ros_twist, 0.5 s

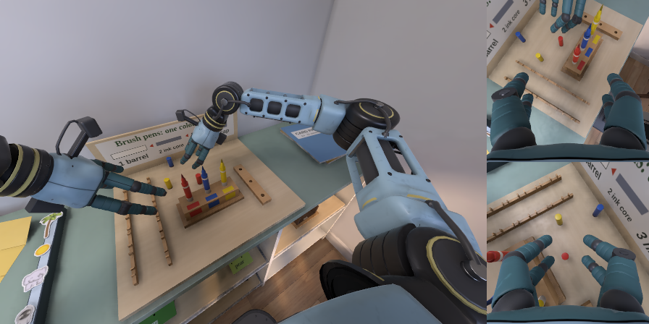R 551 -111 135, 28 50 -82, 87 -49 0, 44, tips 19 -30 131, 19 30 131, -19 30 131, -19 -30 131. L 422 37 210, 29 -49 -82, -86 -51 0, 112, tips 18 65 131, 19 -65 131, -19 -65 131, -19 65 131. Base. Camera 126 -44 469, 64 -38 -67, -51 -86 0

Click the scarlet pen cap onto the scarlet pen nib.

right_twist: {linear: {x: -0.001, y: 0.009, z: -0.040}, angular: {x: -0.01, y: 0.00, z: -0.01}}
right_gripper: {position: 0.043}
right_thumb: {thumb_x: 0.000, thumb_y: 0.000, thumb_z: 0.000}
right_index: {index_x: 0.000, index_y: 0.000, index_z: 0.000}
right_middle: {middle_x: 0.000, middle_y: 0.000, middle_z: 0.000}
right_ring: {ring_x: 0.000, ring_y: 0.000, ring_z: 0.000}
left_twist: {linear: {x: 0.000, y: 0.000, z: 0.000}, angular: {x: 0.00, y: 0.00, z: 0.00}}
left_gripper: {position: 0.112}
left_thumb: {thumb_x: 0.000, thumb_y: 0.000, thumb_z: 0.000}
left_index: {index_x: 0.000, index_y: 0.000, index_z: 0.000}
left_middle: {middle_x: 0.000, middle_y: 0.000, middle_z: 0.000}
left_ring: {ring_x: 0.000, ring_y: 0.000, ring_z: 0.000}
cmd_vel: {linear: {x: 0.000, y: 0.000}, angular: {z: 0.000}}
